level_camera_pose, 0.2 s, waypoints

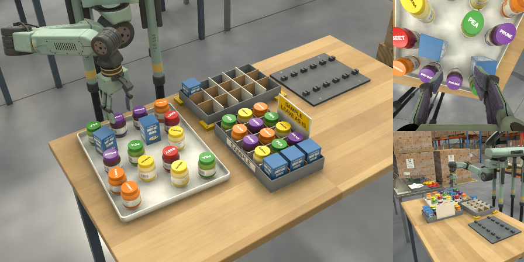R -281 880 1194, 0 100 0, -71 0 -70, 66. Base. Camera 1009, -3 63 78, 100 4 0
R430720549500600500429500430066 B500500500

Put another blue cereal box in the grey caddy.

R417720537500600500430500428066
